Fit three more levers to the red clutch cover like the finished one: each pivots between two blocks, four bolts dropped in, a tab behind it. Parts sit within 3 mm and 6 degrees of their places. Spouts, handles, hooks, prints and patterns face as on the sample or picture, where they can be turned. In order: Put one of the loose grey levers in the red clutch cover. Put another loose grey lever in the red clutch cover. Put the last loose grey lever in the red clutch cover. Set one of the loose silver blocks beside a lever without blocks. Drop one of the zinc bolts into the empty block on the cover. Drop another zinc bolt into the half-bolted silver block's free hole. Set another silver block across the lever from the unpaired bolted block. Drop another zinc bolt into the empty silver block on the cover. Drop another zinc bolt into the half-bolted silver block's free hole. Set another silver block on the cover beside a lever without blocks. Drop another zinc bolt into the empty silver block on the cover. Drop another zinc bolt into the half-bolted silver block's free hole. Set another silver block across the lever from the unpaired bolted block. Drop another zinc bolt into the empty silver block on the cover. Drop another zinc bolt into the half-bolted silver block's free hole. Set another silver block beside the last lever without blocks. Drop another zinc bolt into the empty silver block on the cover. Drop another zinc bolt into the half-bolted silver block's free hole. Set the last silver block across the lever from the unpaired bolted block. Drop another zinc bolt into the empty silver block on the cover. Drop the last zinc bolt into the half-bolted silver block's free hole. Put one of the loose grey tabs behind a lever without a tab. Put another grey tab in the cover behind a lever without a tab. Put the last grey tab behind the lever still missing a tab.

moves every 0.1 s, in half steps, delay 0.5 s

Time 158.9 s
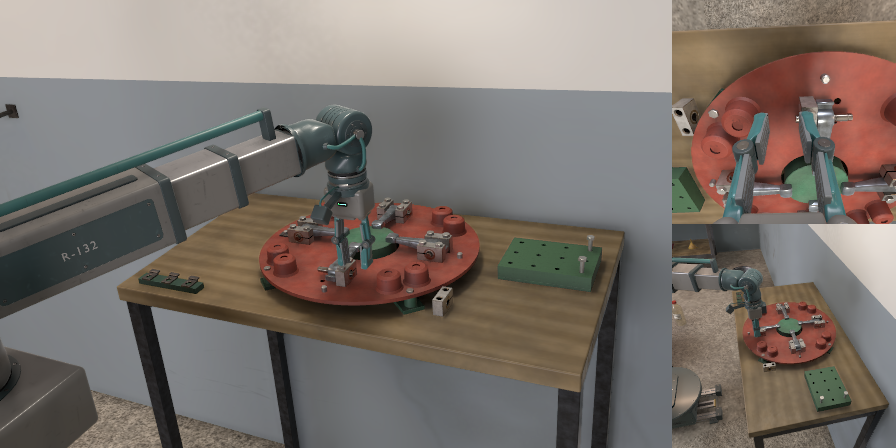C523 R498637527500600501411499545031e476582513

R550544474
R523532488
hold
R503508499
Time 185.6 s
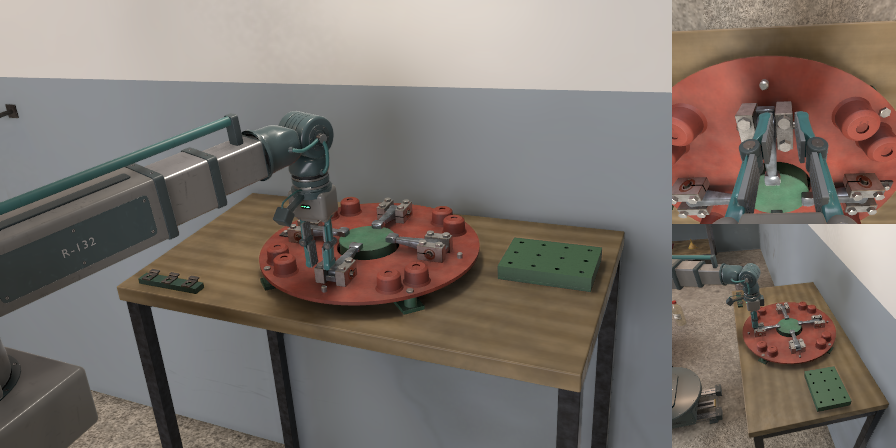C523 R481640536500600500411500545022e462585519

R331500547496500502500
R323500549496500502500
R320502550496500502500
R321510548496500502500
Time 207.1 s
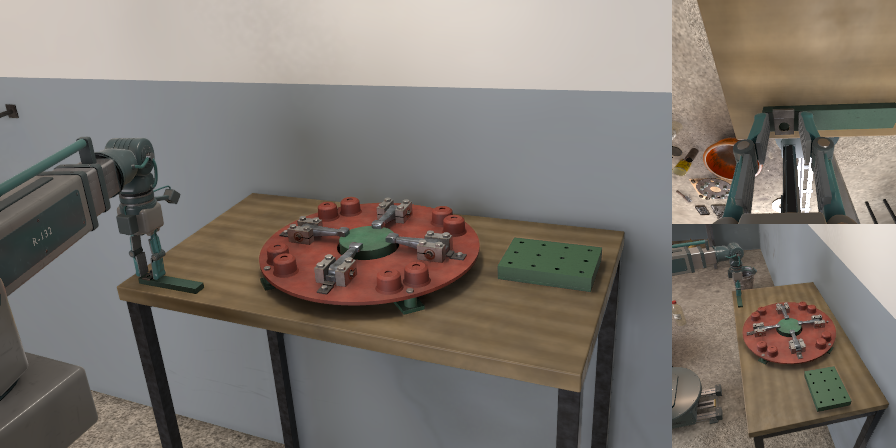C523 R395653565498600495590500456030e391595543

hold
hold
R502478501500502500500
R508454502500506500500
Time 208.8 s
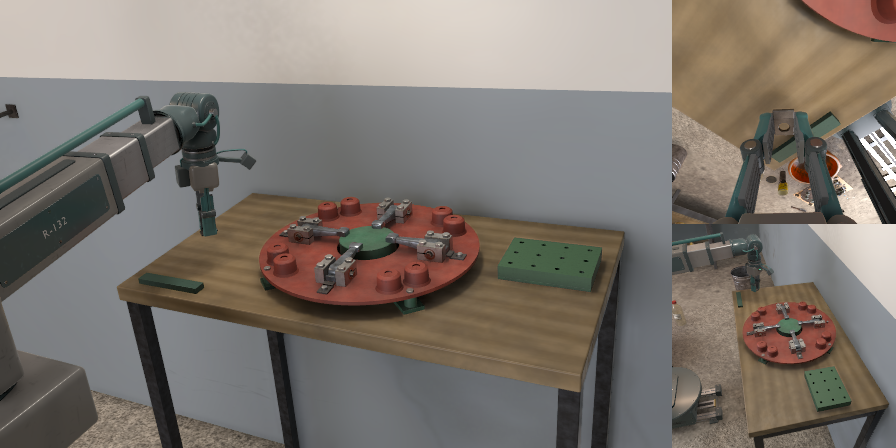C523 R428636576494600498530500405020e421582554

R678500560500628500500
R676500559501628498500
R676500559501630498500
R676500559500630500500
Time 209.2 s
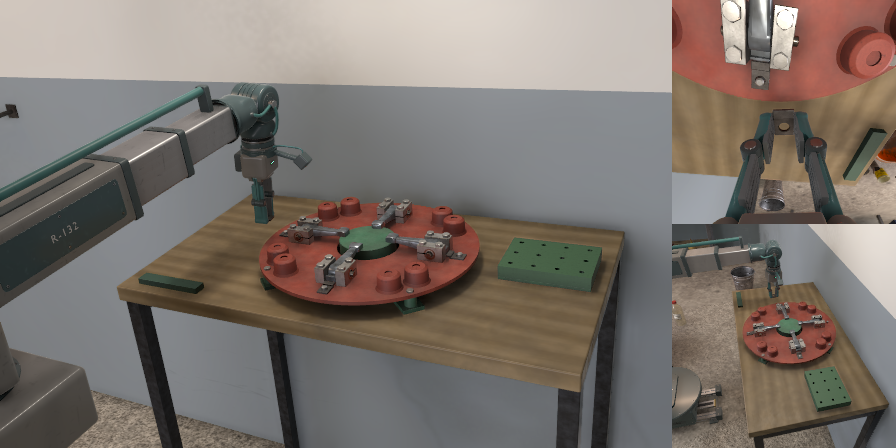C523 R455636585495600502463500407020e445582563

R675500558500628500500
R663502554500614500500
R641506548500596500500
R601516533500566500500
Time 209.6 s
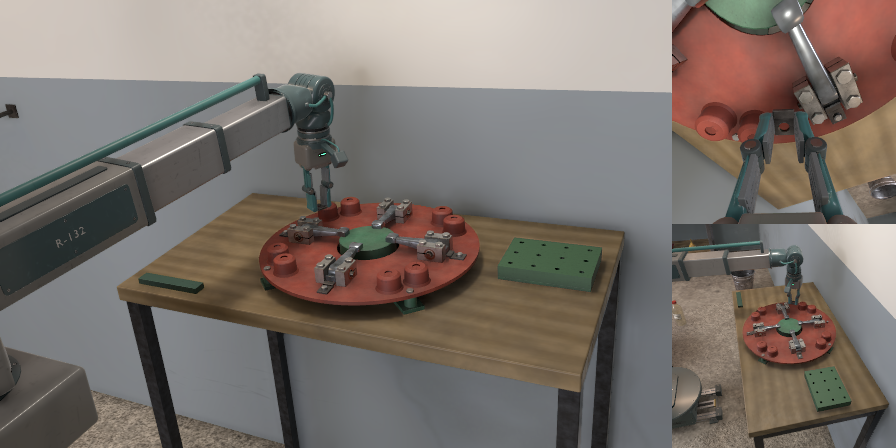C523 R482636594497600505413499451020e469581572

R560524521500540500500
R527522509
hold
hold
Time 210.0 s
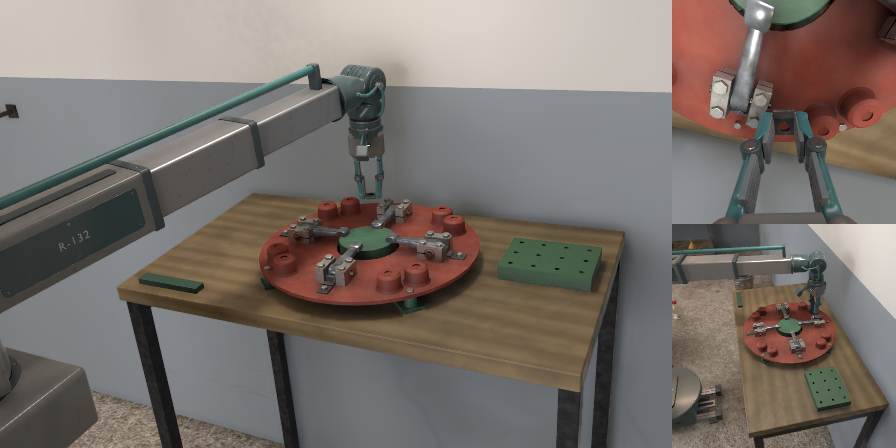C523 R509636603500600505401499515020e493581581

hold
hold
R500506500499500497500
R500512500
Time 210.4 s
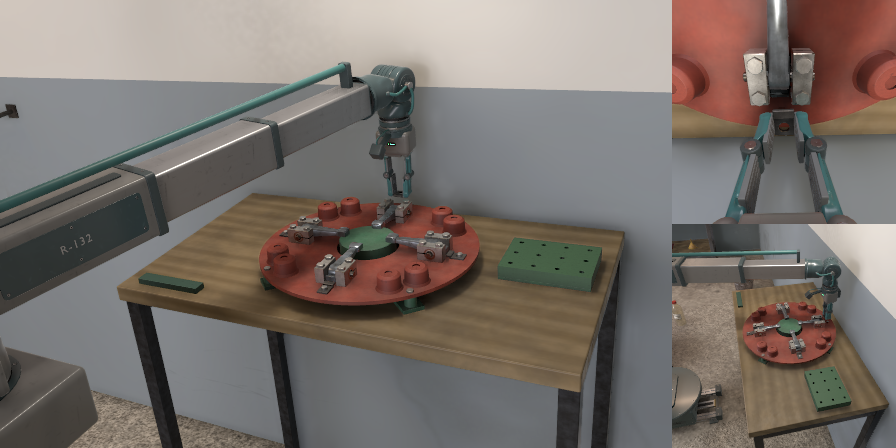C523 R522639608501600505410499543020e504584586

R500522500
R500528500499500497500
R500530500
R500528500
R500524500
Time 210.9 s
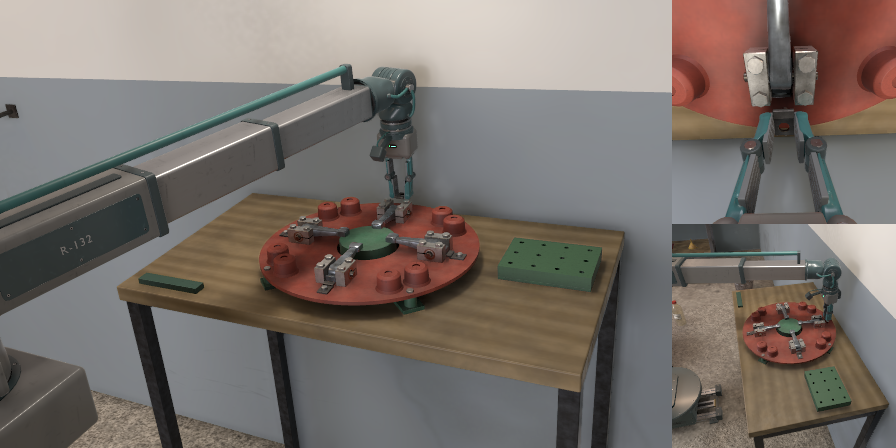C523 R522640608502600505410500544020e504584586

R500518500
R500514500
hold
hold
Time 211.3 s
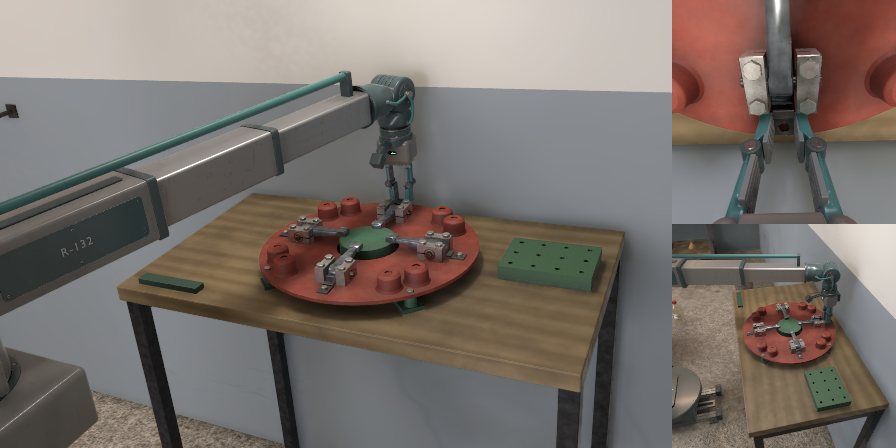C523 R522644608503600504410501544020e504588587

hold
hold
R500500500500500500510
hold
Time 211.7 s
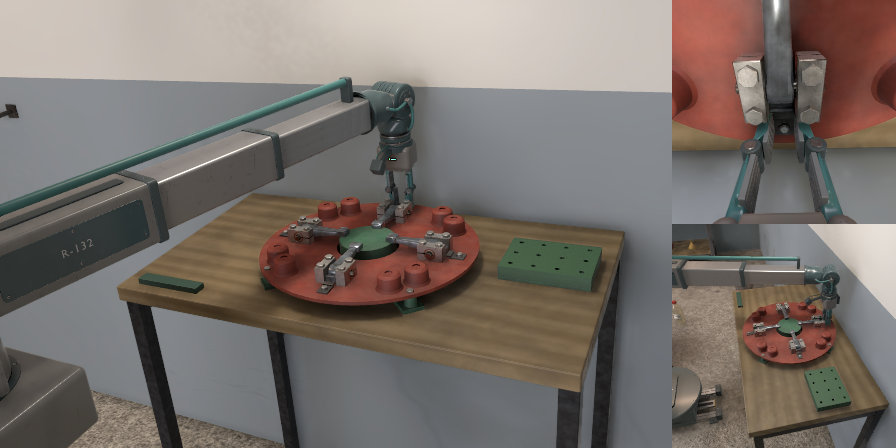C523 R522647608504600504410501544020e503590587

hold
hold
hold
hold
R500484500
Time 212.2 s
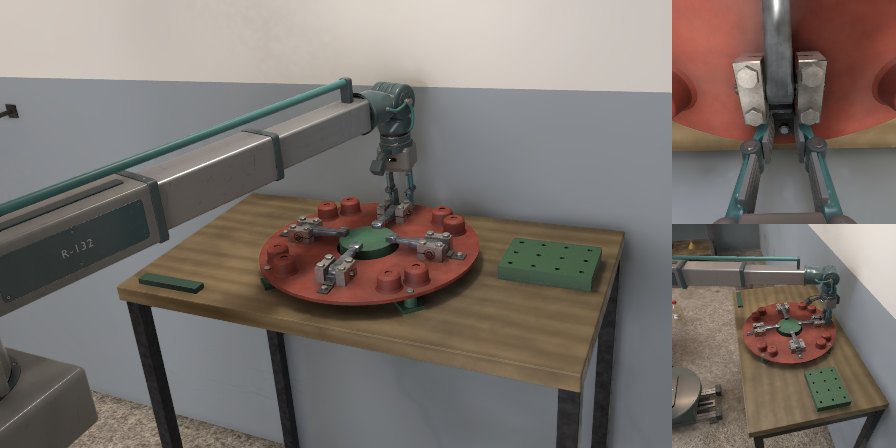C523 R522647608504600504410501544024e503591587

R500464500
R498434499
R494410494499500502540
R479396476499500502540
R459388455496500502540
R438386431495500504540
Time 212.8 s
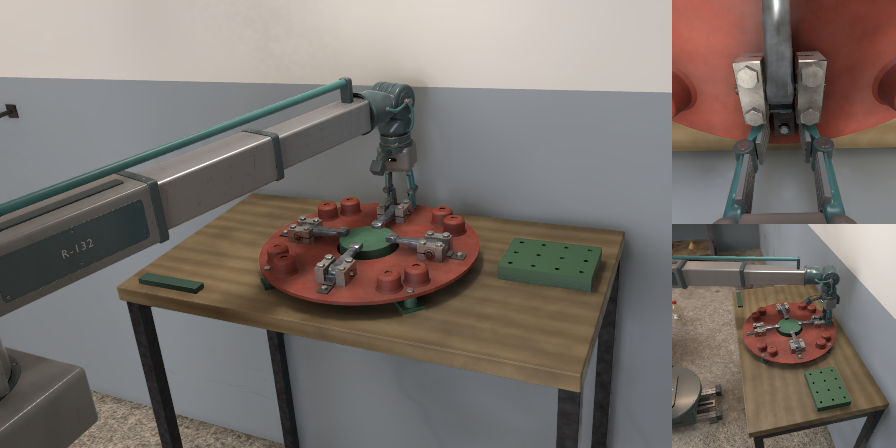C523 R522647608504600504410501544030e503591587

R427388418493500505540
R437404429493500505532
R456424449
R477452472
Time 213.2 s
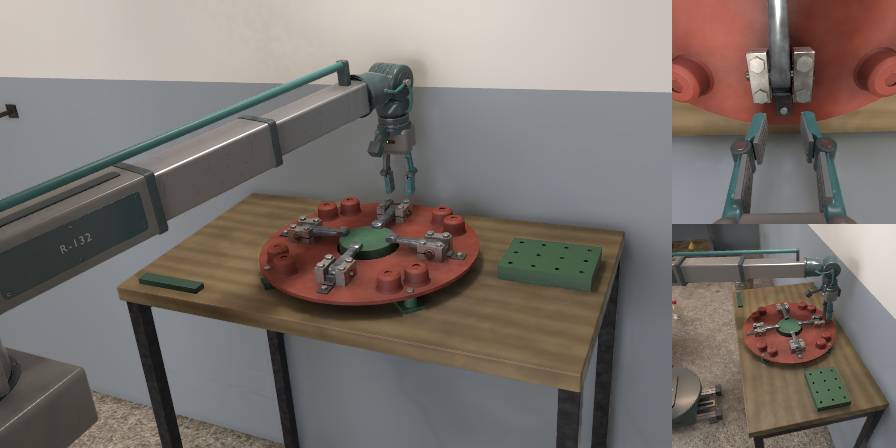C523 R521635607503600504410501544039e503580586

R488476488
R496490495499500502500
hold
hold
